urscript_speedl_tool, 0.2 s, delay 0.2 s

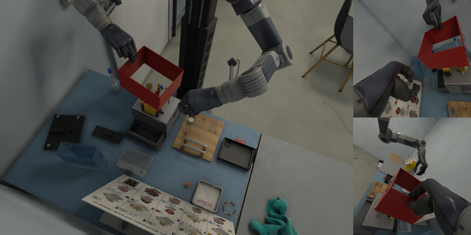R -146 673 623, 26 94 -22, 72 -34 -60, 0, tips 15 40 123, 25 51 126, 6 52 126, -10 43 55, -22 42 51. L 71 687 408, -26 97 -1, 96 26 4, 19, tips 15 -30 124, 23 -64 125, 6 -64 126, -10 -40 66, -21 -39 59. Base. Camera 1068, 3 88 48, 100 -4 0

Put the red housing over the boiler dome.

speedl(in_tool([0.002, -0.015, 0.043, -0.01, 0.11, -0.31]), a=5) # right
rq_move(255) # right
set_thumb([0.000, 0.000, 0.000]) # right
set_index([0.000, 0.000, 0.000]) # right
set_middle([0.000, 0.000, 0.000]) # right
set_ring([0.000, 0.000, 0.000]) # right
set_little([0.000, 0.000, 0.000]) # right
speedl(in_tool([0.000, 0.000, 0.000, 0.00, 0.00, 0.00]), a=5) # left
rq_move(203) # left
set_thumb([0.000, 0.000, 0.000]) # left
set_index([0.000, 0.000, 0.000]) # left
set_middle([0.000, 0.000, 0.000]) # left
set_ring([0.000, 0.000, 0.000]) # left
set_little([0.000, 0.000, 0.000]) # left
set_base([0.000, 0.000, 0.00])
